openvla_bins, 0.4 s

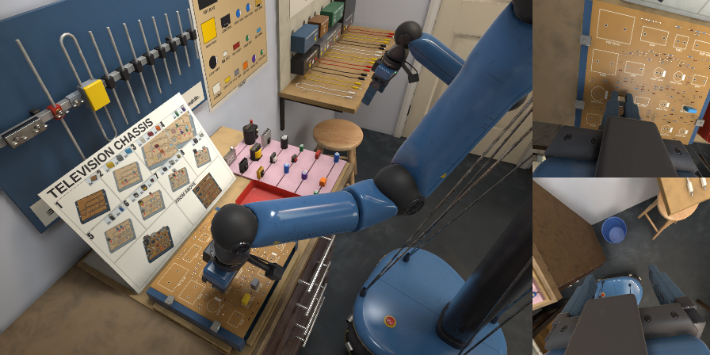R 371 -288 1132, -18 57 80, 64 -55 53, 94. L -90 218 687, -18 62 76, 47 -63 62, 13. Base. Camera 707, -4 -72 -69

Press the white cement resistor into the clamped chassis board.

128 128 128 128 128 128 255 129 133 133 128 128 128 0 128 128 128
